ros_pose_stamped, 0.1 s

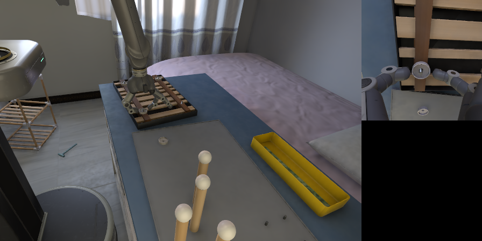R 489 163 827, 5 1 -100, 97 22 5, 43, tips 0 -34 158, 30 121 160, 0 32 160, -30 120 161. Base. Camera 406 -676 1366, 25 78 -57, 96 -25 7
pose: {position: {x: 0.4890, y: 0.1628, z: 0.8266}, orientation: {x: 0.625, y: 0.781, z: 0.018, w: 0.017}}
gripper: {position: 0.0426}
thumb: {thumb_x: 0.0000, thumb_y: -0.0343, thumb_z: 0.1578}
index: {index_x: 0.0303, index_y: 0.1207, index_z: 0.1601}
middle: {middle_x: 0.0000, middle_y: 0.0316, middle_z: 0.1603}
ring: {ring_x: -0.0303, ring_y: 0.1197, ring_z: 0.1609}
base: {forward: 0.0000, left: 0.0000, turn_left: 0.000}

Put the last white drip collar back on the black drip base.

pose: {position: {x: 0.4888, y: 0.1619, z: 0.8355}, orientation: {x: 0.625, y: 0.781, z: 0.018, w: 0.016}}
gripper: {position: 0.0434}
thumb: {thumb_x: 0.0000, thumb_y: -0.0349, thumb_z: 0.1580}
index: {index_x: 0.0303, index_y: 0.1232, index_z: 0.1576}
middle: {middle_x: 0.0000, middle_y: 0.0319, middle_z: 0.1602}
ring: {ring_x: -0.0303, ring_y: 0.1247, ring_z: 0.1569}
base: {forward: 0.0001, left: 0.0000, turn_left: 0.000}
